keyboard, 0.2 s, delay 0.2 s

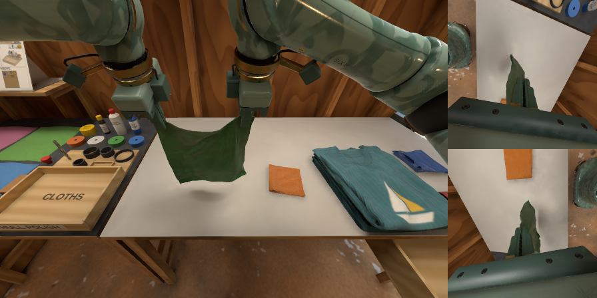R 49 184 318, -1 95 32, -1 32 -95, 2. L -146 190 318, 0 95 32, 0 -32 95, 2. Base. Head 0 40. Camera 1313, 0 64 76, 100 0 0

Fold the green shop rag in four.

R> d2 f9 s27 k2 L> a2 f9 s27 k2 x2
